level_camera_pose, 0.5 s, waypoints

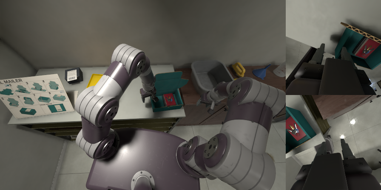R 391 673 331, 3 99 14, 98 0 -20, 48. L 34 712 395, 1 100 1, 94 -1 34, 56. Base. Head 9 59. Camera 1675, 0 86 52, 100 0 0
R598668333503599514598500480048 L508678349501600501594499534056 B500500500 E500500

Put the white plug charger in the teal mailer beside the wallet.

L474683357500600501560499580056
